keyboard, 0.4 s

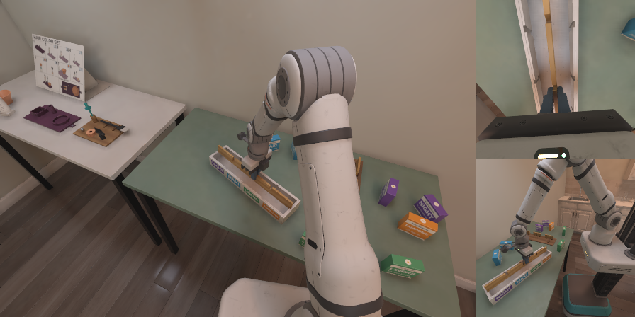R 66 694 543, -1 100 1, 72 0 70, 7. Base. Camera 1588, 0 74 67, 100 0 0

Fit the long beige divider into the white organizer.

> a1 f5 x7
